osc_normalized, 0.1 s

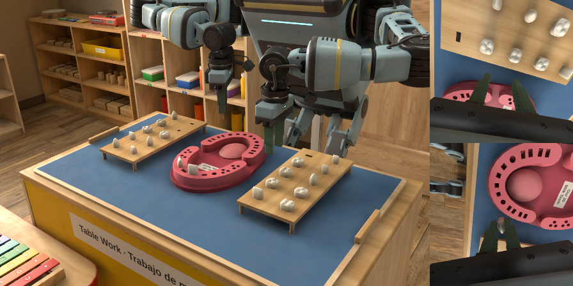R 403 -73 130, 0 0 -100, 91 43 0, 14. L 499 158 108, 1 0 -100, 100 8 1, 41. Base. Camera 1343 658 586, -70 -57 -43, -62 79 -5

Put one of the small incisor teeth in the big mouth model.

[-0.029, 0.077, -0.014, 0.002, 0.003, 0.061, 0.86, -0.078, 0.075, -0.019, -0.004, 0.001, -0.030, 0.26, 0.000, 0.000, 0.000]
